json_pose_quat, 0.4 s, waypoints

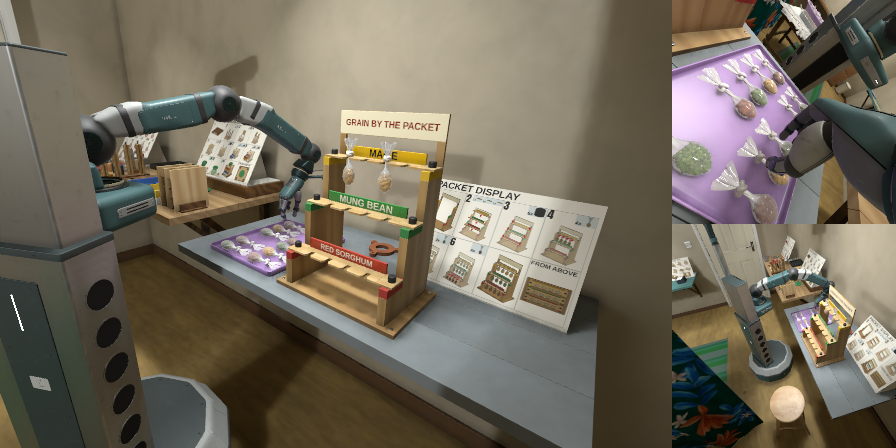R 497 -334 84, 10 7 -99, -88 47 -6, 20, tips 15 23 124, 16 71 125, 6 43 74. Base. Camera -580 -690 446, 93 16 -33, 18 -98 4
{"arm": {"position": [0.497, -0.334, 0.084], "rotation": [0.061, -0.517, 0.854, 0.002], "gripper": 0.020, "thumb": [0.015, 0.023, 0.124], "index": [0.016, 0.071, 0.125], "middle": [0.006, 0.043, 0.074]}, "base": [0.000, 0.000, 0.000]}

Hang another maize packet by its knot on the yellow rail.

{"arm": {"position": [0.498, -0.332, 0.081], "rotation": [0.056, -0.516, 0.855, 0.007], "index": [0.015, 0.071, 0.125], "middle": [0.006, 0.044, 0.074]}}
